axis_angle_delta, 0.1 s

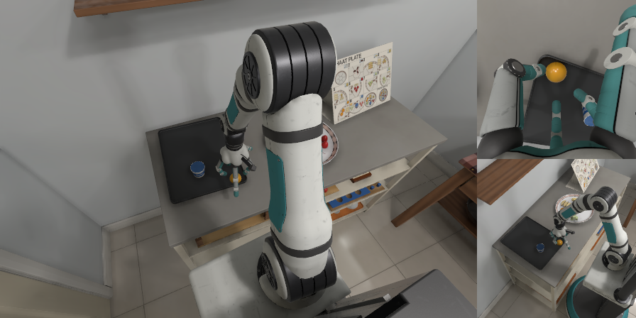R 480 -55 907, 0 0 -100, 65 76 0, 67, tips 0 -41 146, 113 -37 129, 24 34 147, -24 33 146, -113 -37 129. Base. Camera 10 154 1639, 55 -26 -79, -43 -90 0

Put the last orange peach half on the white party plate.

position: 0.0 0.0 -0.7; gripper: 6.7; thumb: 0.0 0.0 0.0; index: 0.0 0.0 0.0; middle: 0.0 0.0 0.0; ring: 0.0 0.0 0.0; little: 0.1 0.0 0.0
base: 0.0 0.0 0.0
